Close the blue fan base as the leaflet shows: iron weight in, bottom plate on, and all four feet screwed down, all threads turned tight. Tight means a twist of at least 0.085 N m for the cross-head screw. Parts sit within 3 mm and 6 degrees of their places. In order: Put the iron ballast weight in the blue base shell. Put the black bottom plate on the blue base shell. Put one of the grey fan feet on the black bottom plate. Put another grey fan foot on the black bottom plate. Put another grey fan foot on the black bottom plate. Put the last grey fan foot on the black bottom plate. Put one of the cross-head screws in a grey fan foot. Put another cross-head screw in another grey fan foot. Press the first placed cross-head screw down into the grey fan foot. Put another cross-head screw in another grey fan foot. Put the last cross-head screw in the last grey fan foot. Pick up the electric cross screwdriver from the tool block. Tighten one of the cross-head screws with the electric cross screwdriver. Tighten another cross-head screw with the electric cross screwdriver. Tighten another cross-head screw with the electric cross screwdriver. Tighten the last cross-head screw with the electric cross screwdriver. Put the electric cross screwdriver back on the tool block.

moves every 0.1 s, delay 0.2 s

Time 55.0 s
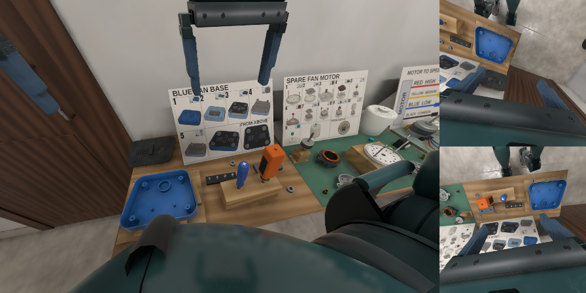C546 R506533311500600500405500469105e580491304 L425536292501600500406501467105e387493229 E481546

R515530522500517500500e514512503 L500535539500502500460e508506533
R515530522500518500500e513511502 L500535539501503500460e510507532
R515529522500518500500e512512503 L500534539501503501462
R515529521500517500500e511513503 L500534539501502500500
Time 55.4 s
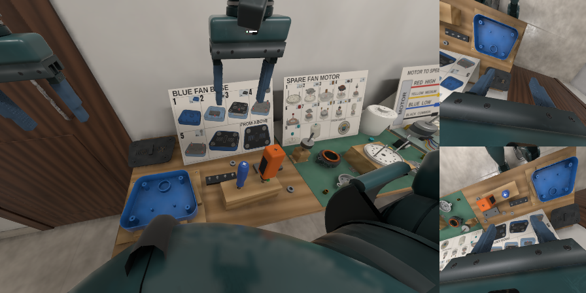C546 R512544319500600500400500491069e585497306 L425550307501600499405500470069e390496241 E481546

R515530520500517500500 L500535540501503500500
R515530518501518500500 L499536540
R516529517501518500500 L500535539501503500500
R517530515500518500500 L500536538501503500500
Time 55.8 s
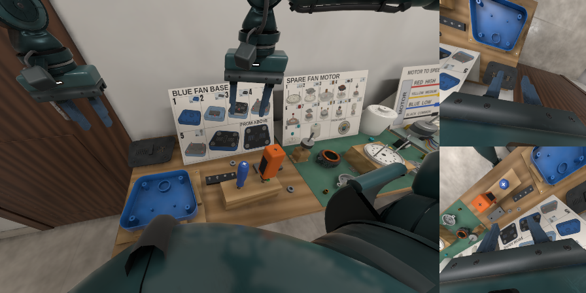C546 R518557329500600499402500518059e590502307 L424564324500600499404500474033e394502257 E481546

R517530513500517500500e512518503 L500537537501503500500e518525532
R517529511500517500500e513520503 L499538537501502501500e521526531
R518529509500518500500e513521502 L499539535e521531529
R518530507500518500500e514524501 L500541532501501500500e522535526
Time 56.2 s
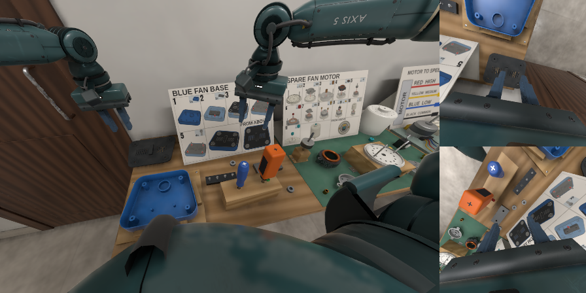C546 R525570335500600500410500544059e595509308 L424580341501600499403500478031e401513271 E481546

R518530505500518500500e515525499 L500544528e522537523
R518529504500517500500e515525498 L500544524e523538520
R519529502501517500500e513522496 L500536519
R519530500501518500500e514518493 L499525513
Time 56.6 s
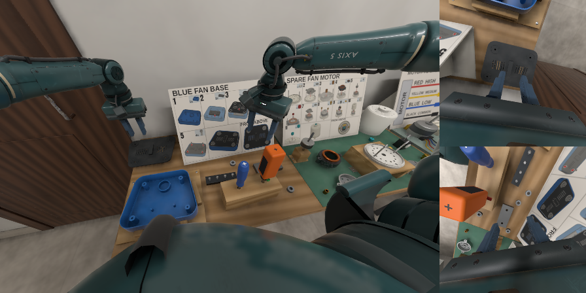C546 R533583339500600499426500567059e601519309 L424599355500600499402500479031e411528283 E481546

R519530499500518500500e513519493 L499513507
R519529500500517500500e512521493 L500504502
R519528500500517500500e513520491
R518528500500517500500e512520491
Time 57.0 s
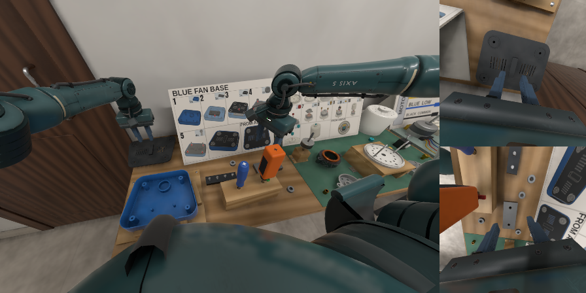C546 R541597339500600500447500585059e607529306 L424610361500600500402500479031e418539288 E481546

R515523500500513500500
R511516500500509500500
R505508500500505500500
hold
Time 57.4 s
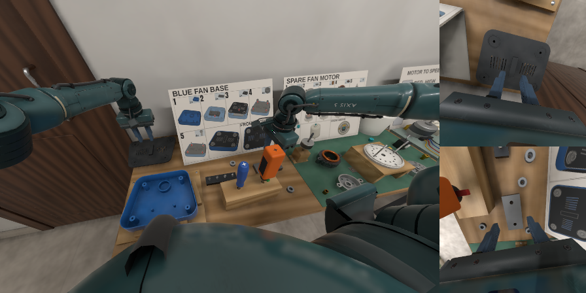C546 R549609340500600500468500595059e612537303 L424611361500600500402500479031e418539288 E481546

hold
hold
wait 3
R500513500
R500527500500501500500
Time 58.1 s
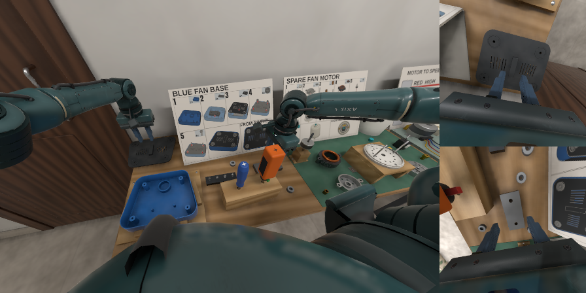C546 R550611340500600500472500596059e613538302 L424611361500600500402500479031e418539288 E481546

R500535501
R499535501
R500528500e494511507
R500519500501500500500
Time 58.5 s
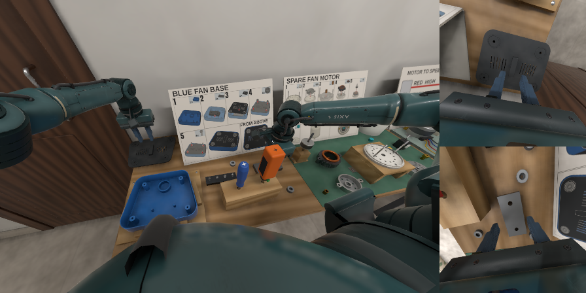C546 R550621340500600500473500596059e611540304 L424611361500600500402500479031e418539288 E481546

R500509500
hold
R500500500
R500500500500500500479
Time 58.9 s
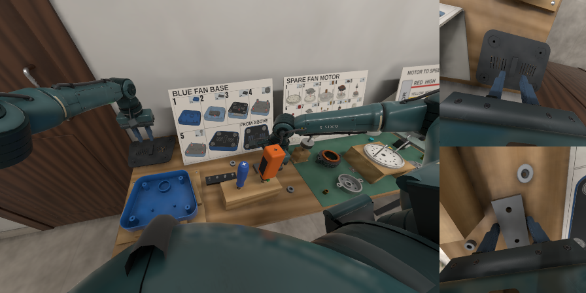C546 R550629340500600500473500596059e609543306 L424611361500600500402500479031e418538288 E481546

hold
hold
hold
hold
hold
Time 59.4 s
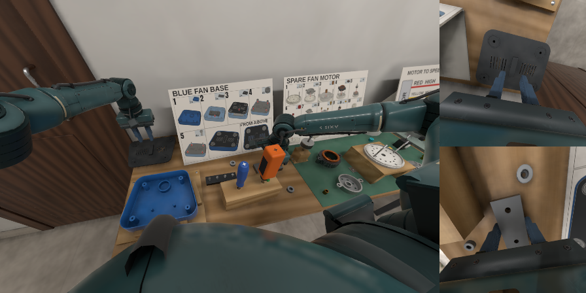C546 R550629340500600501473499596050e609543306 L424611361500600500402500479031e418538288 E481546

R500487500
R500473500
R496458502
R491450502
R476455504500501500500
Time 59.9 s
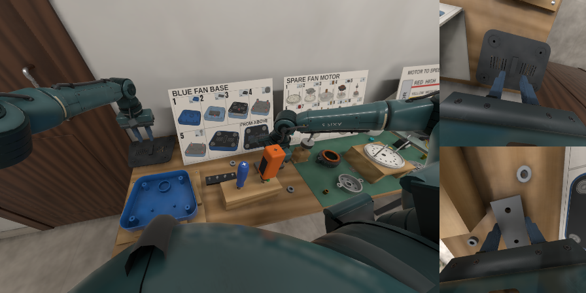C546 R550624340500600500473500596050e610542305 L424611361500600500402500479031e418538288 E481546

R461468506
R451482508e463484532
R449492507500501500500
R447496506
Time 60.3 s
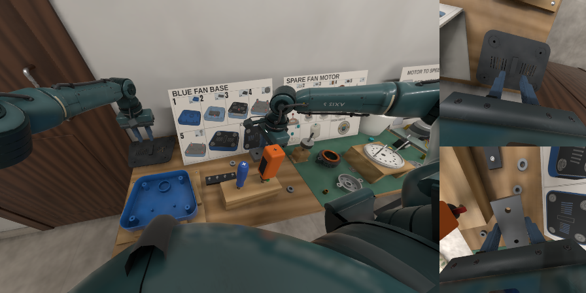C546 R540607341500600500474500597050e606537309 L424611361500600500402500479031e417538288 E481546

R448498504
R448498499501501500500
R448498494e454496518
R450498487500501501500e455497514
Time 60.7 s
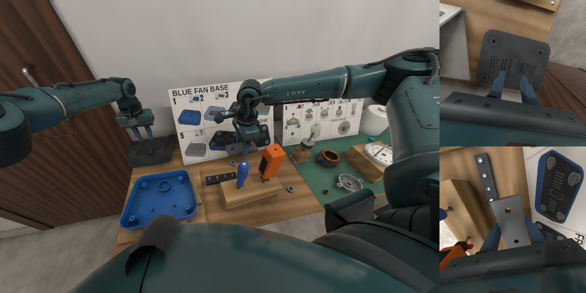C546 R518606344501600499475501597050e587533322 L424610361500600500402500479031e418538288 E481546

R451497481e458496510
R454497474e460496507
R457497469500501500500e460498505
R460498465e460497502
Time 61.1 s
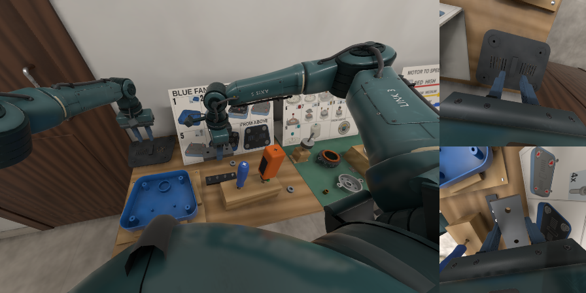C546 R496606339501600500476501597050e567532328 L424611361500600500402500479031e418538288 E481546

R463498463
R465497461500501501500
R466497459
R468498459
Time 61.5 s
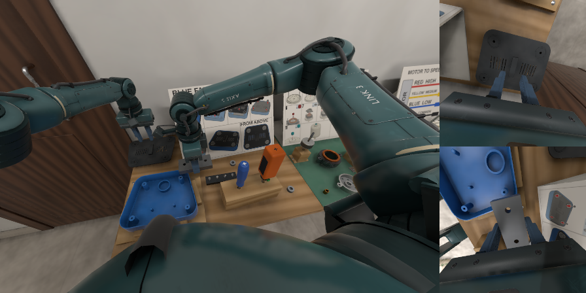C546 R478605324501600500477501597050e550531330 L424610361500600500402500479031e418538288 E481546

R468498459
R469500461500501500500
R472503465
R482509477
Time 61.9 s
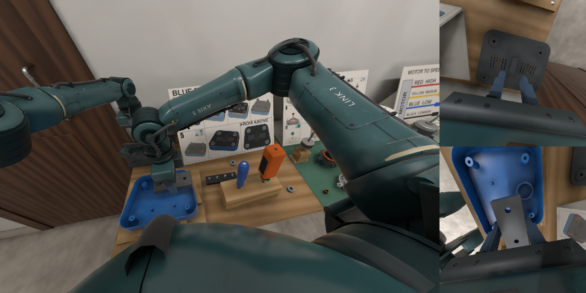C546 R463605306500600500478500598050e533531327 L424610361500600500402500479031e418538288 E481546

R493514491
R499511498
hold
hold
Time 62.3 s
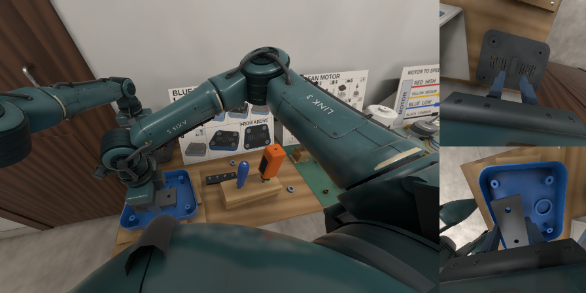C546 R455610296501600500479500598050e521534323 L424610361500600500402500479031e418538288 E481546

hold
hold
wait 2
R500507502
R500516503
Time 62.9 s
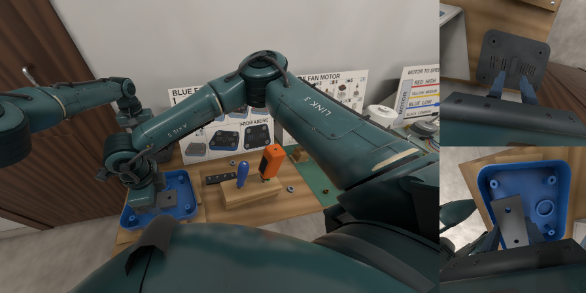C546 R455611296500600500479500598050e521534323 L424610361500600500402500479031e418538288 E481546

R500519502
R500516502501501501500
R500513501
R500511500500500500500
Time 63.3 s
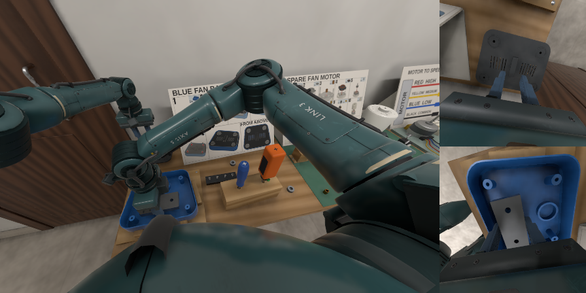C546 R455618297500600500479500598050e520538323 L424610361500600500402500479031e418538288 E481546

R500510500
R500509500
R500505500
hold
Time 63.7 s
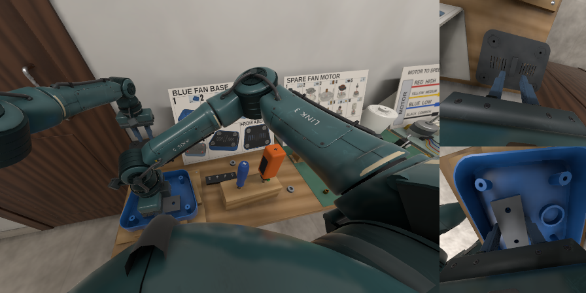C546 R455624297500600500480500598050e520542323 L424610361500600500402500479031e418538288 E481546

hold
hold
hold
R500498500
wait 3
R500500500500500500510
hold
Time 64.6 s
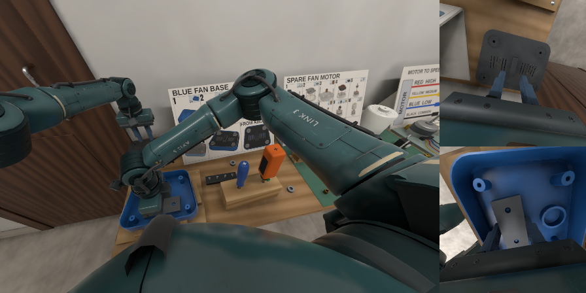C546 R455625297500600500480500598050e519542323 L424610361500600500402500479031e418538288 E481546

hold
hold
R500496500 L500505500
R500484500 L499516500
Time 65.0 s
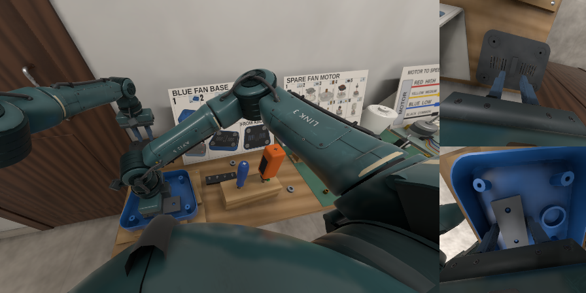C546 R455625298500600500480500598060e519542323 L424610361500600500402500479031e418538288 E481546

R502471501 L499526501499500500500
R504459503 L499530502
R511458509500500500477 L500528501500499500500
R524473519500499500500 L500521500
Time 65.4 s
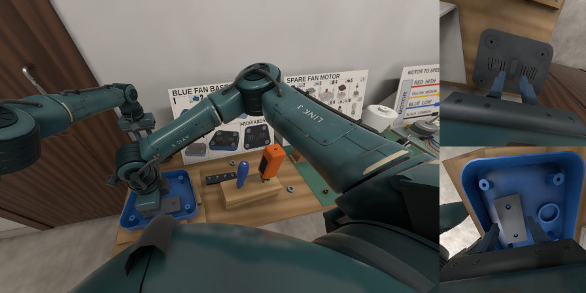C546 R455618298500600500480500598060e521539324 L423616361500600500402500479031e419543289 E481546

R536490528 L500514500500500500500
R541503532500498499500
R541510533 L500501500500500500475
R541512532500499499500
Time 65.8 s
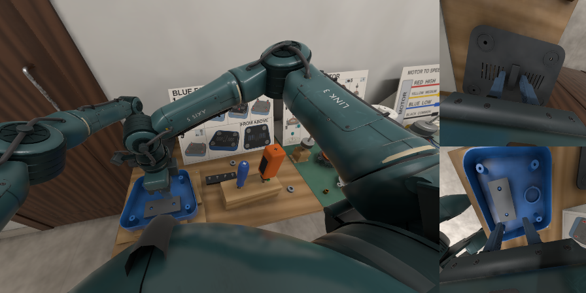C546 R465606305499600501479499598037e534531328 L423626361500600499402500478031e422551289 E481546

R541511532500498500500
R541511532e542502499
R541511532500499500500
R541510532500498500500
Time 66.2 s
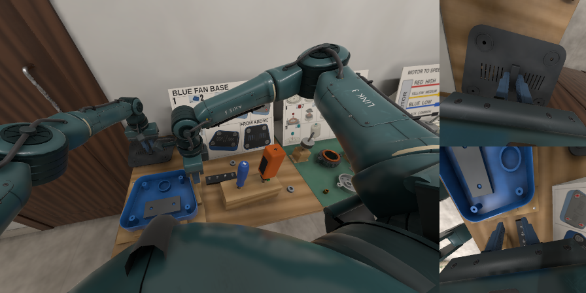C546 R483610320500600501476499597037e554534330 L423627361500600499402500478015e422551289 E481546

R541511533
R541511533500499499500
R537510529500499499500
R530508523
